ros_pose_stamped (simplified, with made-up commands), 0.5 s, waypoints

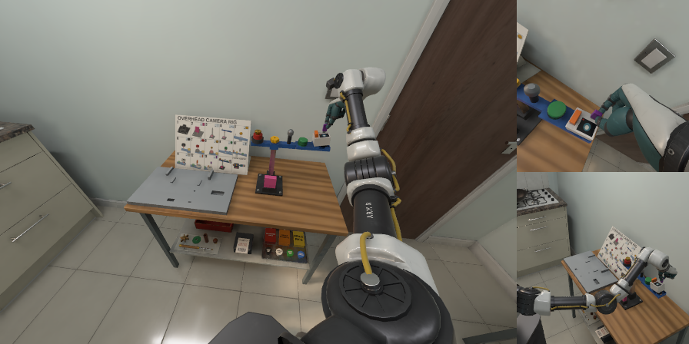R 414 -754 347, 8 7 -99, 73 -69 1, 0, tips 16 39 123, 17 58 124, 6 45 63, -10 43 56, -22 41 51. Base. Head -41 36. Camera 94 -64 645, 56 -53 -63, -66 -75 5
pose: {position: {x: 0.4136, y: -0.7542, z: 0.3473}, orientation: {x: -0.917, y: -0.395, z: -0.052, w: 0.017}}
gripper: {position: 0.0000}
thumb: {thumb_x: 0.0162, thumb_y: 0.0395, thumb_z: 0.1232}
index: {index_x: 0.0169, index_y: 0.0581, index_z: 0.1244}
middle: {middle_x: 0.0062, middle_y: 0.0450, middle_z: 0.0632}
ring: {ring_x: -0.0098, ring_y: 0.0426, ring_z: 0.0563}
little: {little_x: -0.0219, little_y: 0.0415, little_z: 0.0512}
base: {forward: 0.0000, left: 0.0000, turn_left: 0.000}
head: {pan: -0.717, tilt: 0.629}

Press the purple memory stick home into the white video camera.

pose: {position: {x: 0.4109, y: -0.7642, z: 0.3397}, orientation: {x: -0.917, y: -0.395, z: -0.052, w: 0.018}}
thumb: {thumb_x: 0.0183, thumb_y: 0.0551, thumb_z: 0.1171}
index: {index_x: 0.0187, index_y: 0.0426, index_z: 0.1180}
middle: {middle_x: 0.0061, middle_y: 0.0444, middle_z: 0.0636}
ring: {ring_x: -0.0099, ring_y: 0.0426, ring_z: 0.0566}
little: {little_x: -0.0215, little_y: 0.0415, little_z: 0.0512}
head: {pan: -0.715, tilt: 0.629}
